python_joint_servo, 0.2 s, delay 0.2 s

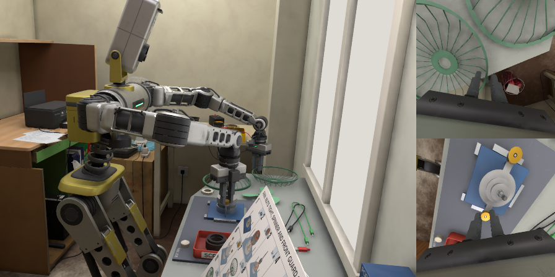R joints 92 28 -106 95 -90 75 -62, 450 -100 83, 0 0 -100, 78 63 0, 19. L joints 86 47 -110 57 -80 70 -116, 540 404 38, 0 0 -100, -82 58 0, 22. Torso joints 390. Base. Camera 544 -1234 579, -14 96 -25, 99 16 4
right.servo_j([1.601, 0.495, -1.847, 1.662, -1.570, 1.309, -1.091])
right.gripper.move(0.019)
left.servo_j([1.505, 0.812, -1.915, 0.989, -1.390, 1.217, -2.033])
left.gripper.move(0.022)
torso.move(0.390)
base.move(0.000, 0.000, 0.000)

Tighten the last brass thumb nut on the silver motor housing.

right.servo_j([1.596, 0.496, -1.839, 1.661, -1.570, 1.316, -0.143])
right.gripper.move(0.013)
left.servo_j([1.508, 0.812, -1.918, 0.990, -1.388, 1.218, -2.033])
